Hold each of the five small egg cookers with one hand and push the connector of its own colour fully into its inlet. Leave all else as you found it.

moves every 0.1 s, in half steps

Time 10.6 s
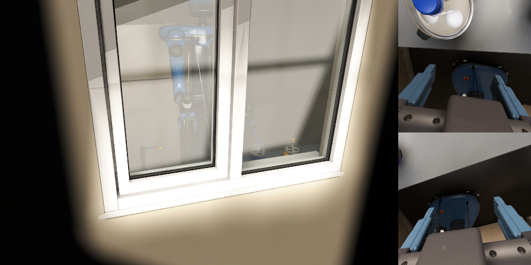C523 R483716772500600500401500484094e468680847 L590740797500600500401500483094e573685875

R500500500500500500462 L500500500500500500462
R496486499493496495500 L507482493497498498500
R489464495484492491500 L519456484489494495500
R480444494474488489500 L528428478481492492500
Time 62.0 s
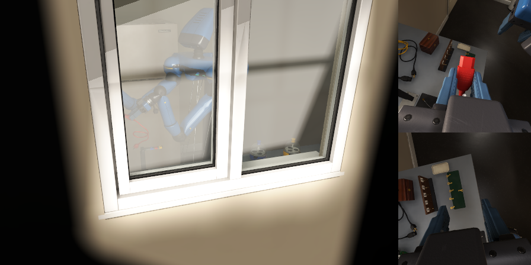C523 R346677710459590486473503596056e407670771 L401666699425558466458498591026e472706733

hold
B497498506
B492495518
B487491532
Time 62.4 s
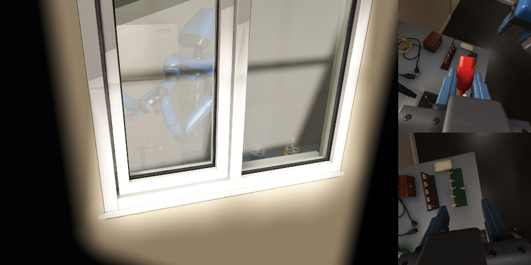C523 R350677706460590485470503595056e409670770 L406666697427558464454498589026e474706733

B482488544
B476484555
B473481564
B471480569
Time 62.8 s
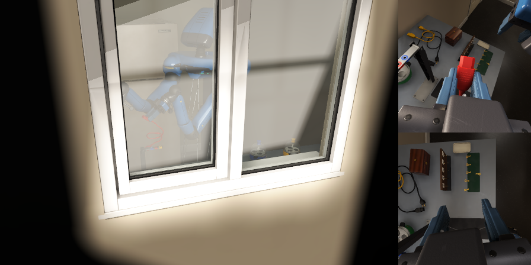C523 R376676693463590478453503588056e420670766 L432666694434557451439498579026e490706741

B471479571
B471479572
B472480570
B474482563
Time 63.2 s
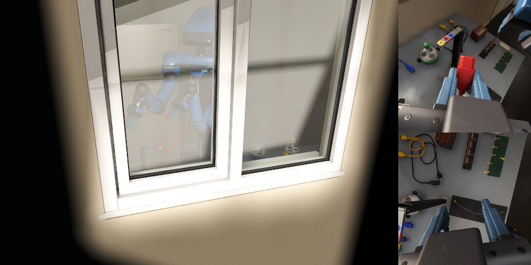C523 R408676683469590470436503576056e436670764 L462666696446557438424498565026e510706754

B478484554
B482488543
B487492531
B492495518
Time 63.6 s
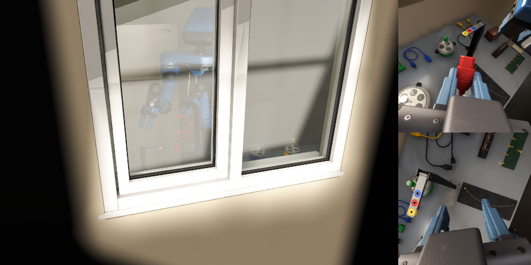C523 R426676681473590467427503568056e445670764 L479665701454557432416498555026e520706765

B498500508
B502506508
B504513515
B504521525
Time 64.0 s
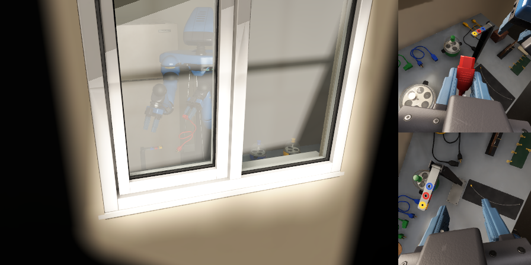C523 R435677675475590466424504565056e451670761 L487666697457558430414498552026e526706765

B506528535
B507534544
B508540551
B508546557
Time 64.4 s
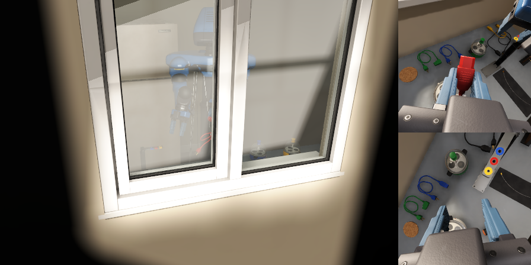C523 R477677660480590462416503554056e477670748 L525666689467558425408498539026e551706761

B509551564
B510554570
B510557574
B510560577
